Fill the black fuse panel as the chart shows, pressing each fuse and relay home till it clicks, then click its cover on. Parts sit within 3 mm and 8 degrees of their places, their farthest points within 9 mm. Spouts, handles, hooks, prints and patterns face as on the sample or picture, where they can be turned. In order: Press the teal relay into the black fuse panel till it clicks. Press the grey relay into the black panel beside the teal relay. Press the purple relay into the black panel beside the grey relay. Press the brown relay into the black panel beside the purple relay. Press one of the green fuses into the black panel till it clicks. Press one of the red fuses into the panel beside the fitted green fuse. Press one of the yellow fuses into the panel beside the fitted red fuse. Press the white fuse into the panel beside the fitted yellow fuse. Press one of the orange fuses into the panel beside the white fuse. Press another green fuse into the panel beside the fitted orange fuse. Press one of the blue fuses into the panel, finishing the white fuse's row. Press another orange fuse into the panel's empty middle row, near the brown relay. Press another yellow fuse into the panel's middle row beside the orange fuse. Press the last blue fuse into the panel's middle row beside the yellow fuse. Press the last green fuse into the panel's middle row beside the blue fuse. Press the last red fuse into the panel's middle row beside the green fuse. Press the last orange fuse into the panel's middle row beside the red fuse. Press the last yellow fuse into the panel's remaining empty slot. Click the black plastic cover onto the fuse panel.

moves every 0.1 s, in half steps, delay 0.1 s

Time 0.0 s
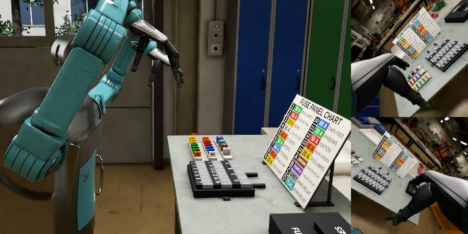C514 R485533532500600500600500496096t515488623i521606624m504606625e458509464 L490559628500600500400500504096t515512623i521394624m504394625e431569654

hold
R497494500 L500494500
R497482500e507492504 L497482500e494482500
R494464500e510480506 L494464500e489462501
R494450500501500498500e506470508 L494450500e484446500
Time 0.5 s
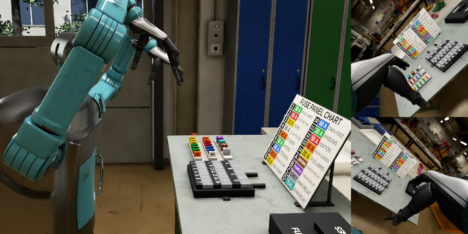C514 R484530532500600500600500496096t515488623i521606624m504606625e458508464 L490556628500600500400500504096t515512623i521394624m504394625e431567653

R497448500e501468508 L497448500e482442500
R503454500e499466507 L501454498e482444500
R503458500e498464506 L503456500e482446500
R500460500e497464503 L503458500e482448500
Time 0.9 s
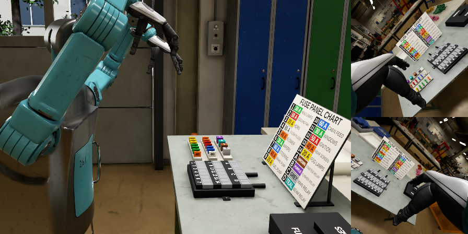C514 R484518532500600501600500496096t515488623i521606624m504606625e459499466 L489545628500600500400500504096t515512623i521394624m504394625e426552653

R500460500e497464503 L500460500e482448500
R503460500e499466504 L503460500e480448499
R504468501e502468501 L503468500e484456500
R506484500499500502500e507478498 L503482500e490472502
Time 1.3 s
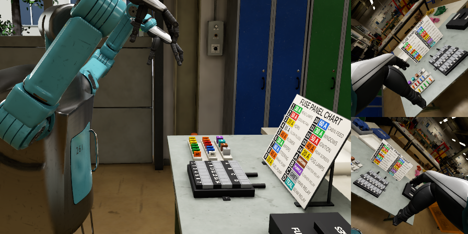C514 R484511532500600501600500496096t515488623i521606624m504606625e458494466 L489537628500600500400500504096t515512623i521394624m504394625e423543653

L503496500
hold
hold
hold
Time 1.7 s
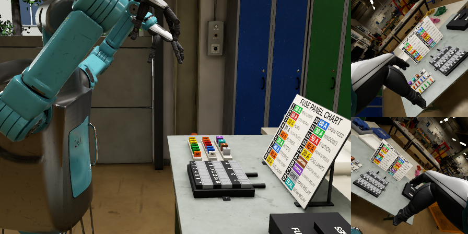C514 R485510532500600500600500496096t515488623i521606624m504606625e459491466 L490536628500600500400500504096t515512623i521394624m504394625e422540653

hold
B501501500
B504507502
B510518505
